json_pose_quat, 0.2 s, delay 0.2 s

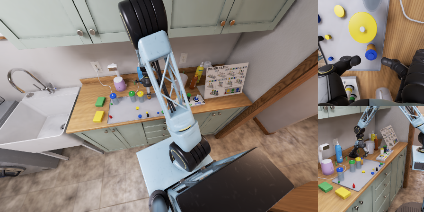R 673 -22 1003, 0 0 -100, 96 -28 0, 53, tips 0 -39 161, 30 122 160, 0 37 163, -30 122 159. Camera 5 173 1732, 53 -24 -81, -41 -91 0
{"arm": {"position": [0.673, -0.022, 1.003], "rotation": [0.001, 0.800, 0.600, 0.000], "gripper": 0.053, "thumb": [0.000, -0.039, 0.161], "index": [0.030, 0.122, 0.160], "middle": [0.000, 0.037, 0.163], "ring": [-0.030, 0.122, 0.159]}}

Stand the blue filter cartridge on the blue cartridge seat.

{"arm": {"position": [0.675, -0.021, 0.963], "index": [0.030, 0.126, 0.156], "ring": [-0.030, 0.126, 0.156]}}
